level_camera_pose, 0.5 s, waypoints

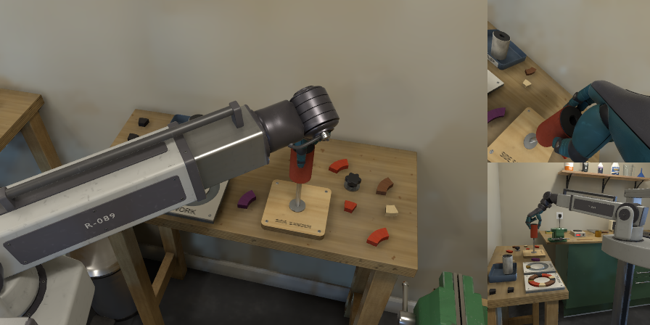R 110 682 698, 0 100 0, 19 0 98, 40, tips 16 16 122, 24 72 123, 5 71 123, -8 29 64, -17 31 56. Base. Camera 883, -2 71 70, 100 2 0
R528670424500600500519500598040t500500500i500500500m500500500r500500500l500500500 B500500500

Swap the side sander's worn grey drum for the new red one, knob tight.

R528678424500600500519500598026t503538486i497478494m500481492r500500499l501500501
